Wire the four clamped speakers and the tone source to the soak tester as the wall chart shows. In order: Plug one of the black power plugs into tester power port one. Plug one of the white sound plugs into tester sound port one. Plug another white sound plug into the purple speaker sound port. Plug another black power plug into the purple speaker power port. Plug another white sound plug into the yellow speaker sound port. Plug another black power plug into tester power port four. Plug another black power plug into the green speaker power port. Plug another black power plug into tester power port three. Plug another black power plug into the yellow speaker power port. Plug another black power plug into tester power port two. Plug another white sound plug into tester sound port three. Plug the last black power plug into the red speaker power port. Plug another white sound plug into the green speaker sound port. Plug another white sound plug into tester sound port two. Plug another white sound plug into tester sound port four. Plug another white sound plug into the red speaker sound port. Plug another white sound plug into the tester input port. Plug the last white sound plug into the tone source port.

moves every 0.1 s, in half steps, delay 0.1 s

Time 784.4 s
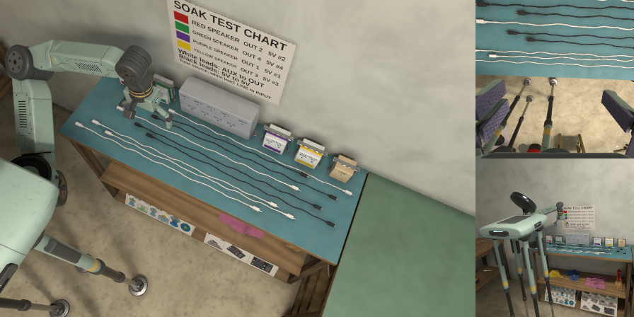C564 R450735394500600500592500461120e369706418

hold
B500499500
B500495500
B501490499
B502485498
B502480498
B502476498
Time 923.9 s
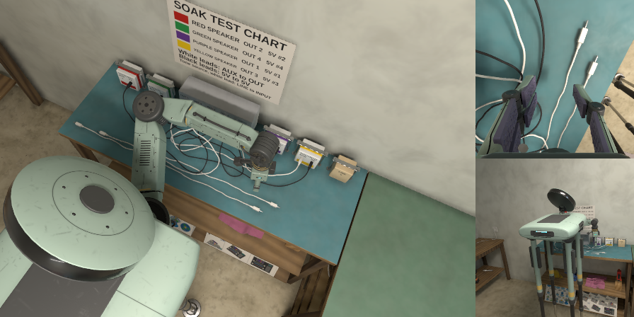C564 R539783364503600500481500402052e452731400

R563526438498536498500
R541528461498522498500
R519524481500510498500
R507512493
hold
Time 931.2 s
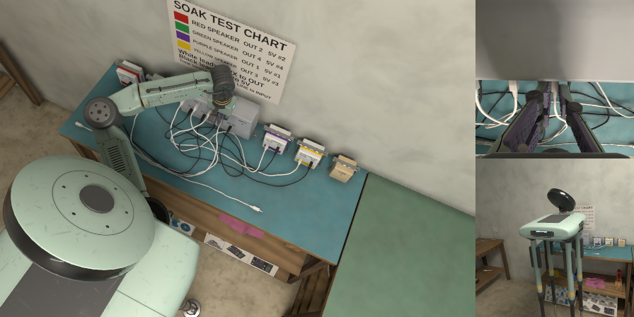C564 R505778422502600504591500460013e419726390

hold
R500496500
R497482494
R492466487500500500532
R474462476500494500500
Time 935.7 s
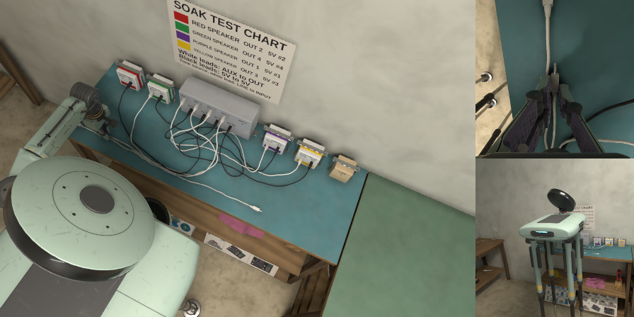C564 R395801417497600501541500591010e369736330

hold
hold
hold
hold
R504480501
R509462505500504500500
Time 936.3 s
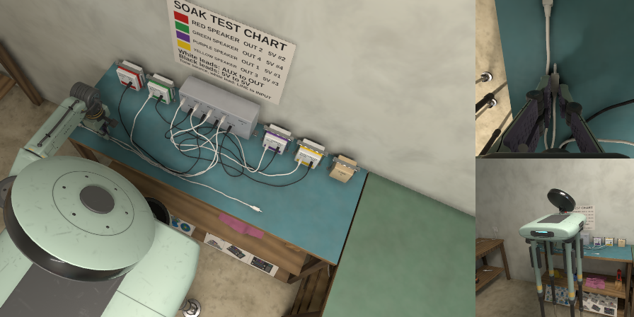C564 R395801417497600501541500591010e369736330

R507456521500524502500
R504462542500548500500
R503470560500564500500e512500553
R503478570500570500500e518498564
R501478575500572502500
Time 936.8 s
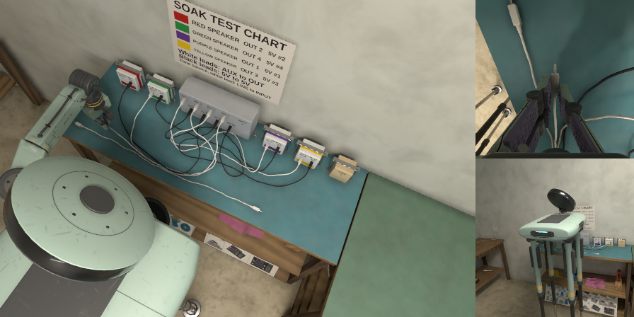C564 R396791425498600502566500575010e371734337

R501480573502572502500
R501480571502572500500
R500482569502572500500e527502561
R501484573502572502500e532502564
R501490575502570502500e539500569
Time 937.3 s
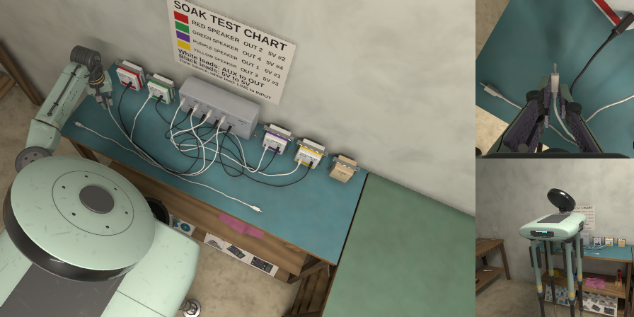C564 R397786444500600503598499519010e378736354

R502508568500568502500
R505524558502564502500
R507528545502544502500
R507520533502522502500
R510512529
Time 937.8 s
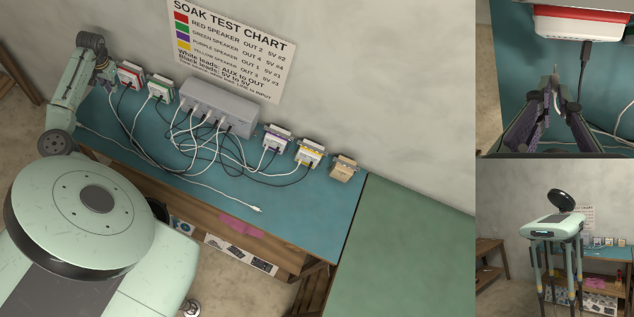C564 R398788460502600503593499463010e387739369

R510506525500502500500
R508502515
hold
hold
R498500500502500500500
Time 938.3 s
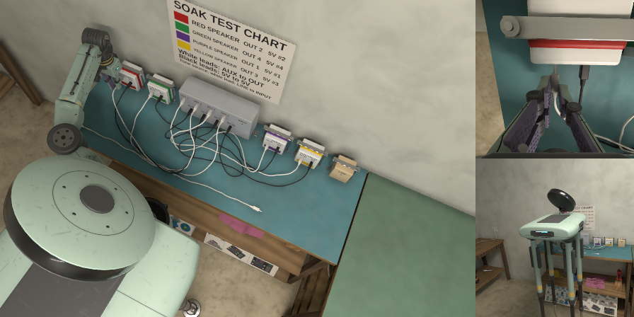C564 R401790465502600503591500460010e391741374

hold
hold
R500498502
R503498506
R503498510
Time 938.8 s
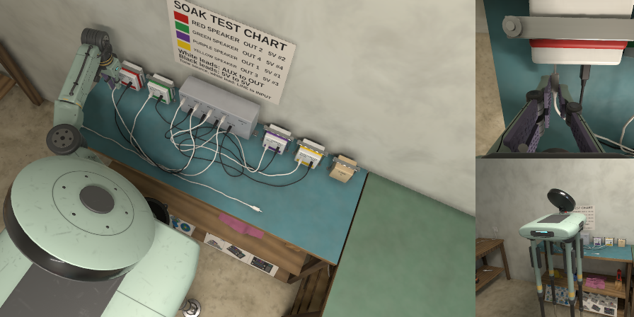C564 R400790465502600504591500460010e391741374

R503500510
R504500512
R506498513
R506498515
R509498517
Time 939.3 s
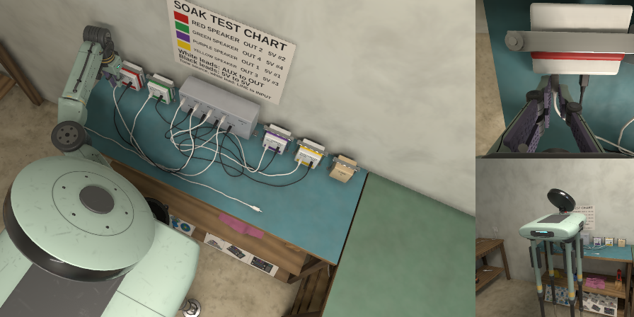C564 R401789468502600503591500460010e394741377

R509498517
R509498521
hold
hold
R503500504e493492493
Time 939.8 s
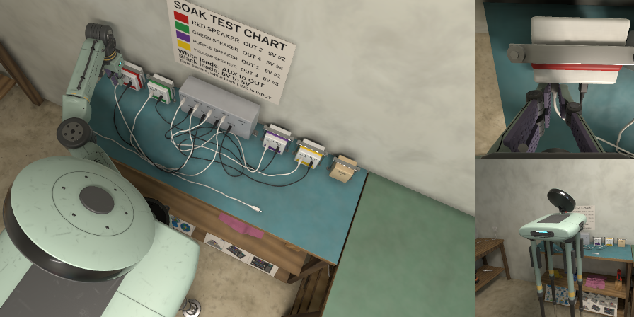C564 R402789470501600502591499460010e397741380

R500500498
hold
hold
R502498500500500500510
hold
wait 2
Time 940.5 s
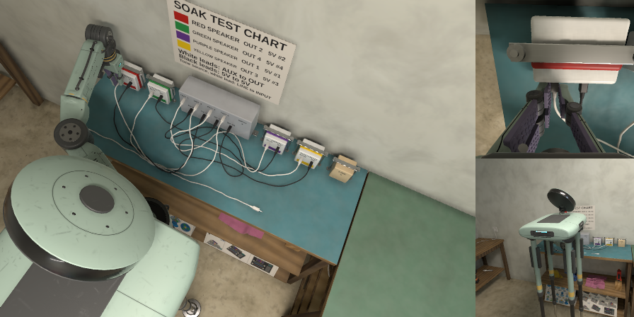C564 R402790470501600503592500460010e395740378

R500498498
hold
hold
hold
R500498500
R497484496
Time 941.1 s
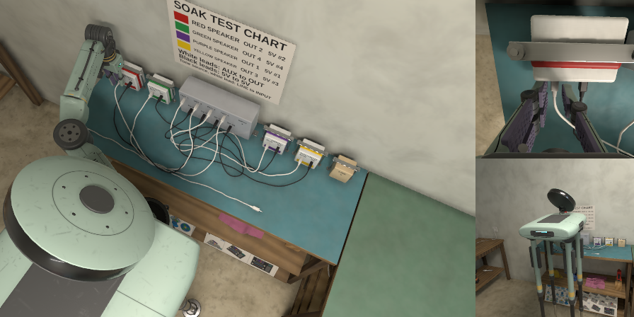C564 R402789469501600504592500460020e395740378

R494468489500500500532
R485462470500498500500
R477468453500492500500
R466482447500470500500e458486448
R464496449500446498500e460492449
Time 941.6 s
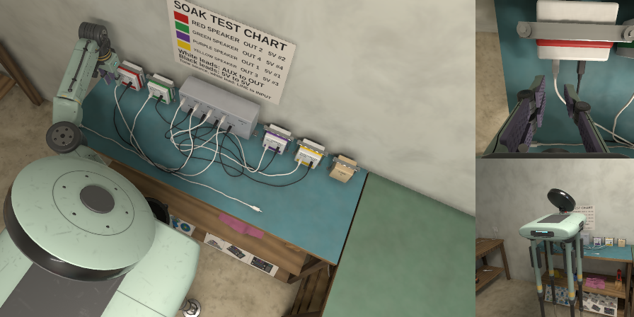C564 R399782464501600504592500462030e391737373

R461506445498434498500e461496445
R459510442498432498500e463496443
R459510442498434500500e467496442
R457508442500432500500e467498442
R457508442500430500500e471496442
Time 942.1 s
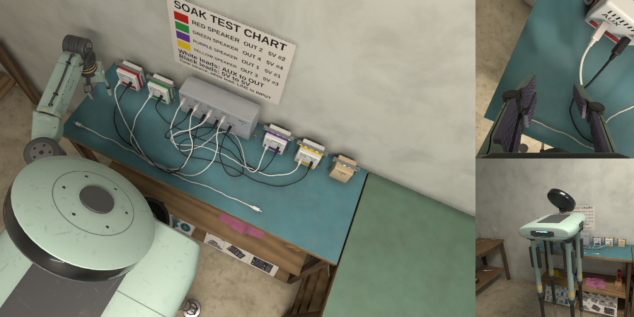C564 R389783449499600504599500516052e380735358

R457508442500432498500e475492445
R456510440498432498500
R459510442498434500500
R461512445498434500500
R464512451500438500500e487496453
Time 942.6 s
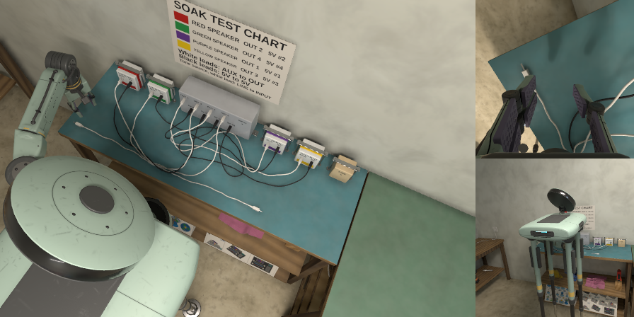C564 R377786434497600503570500571052e373734343

R473516466500456500500
R483522478500476500500
R495518491
hold
R500498500
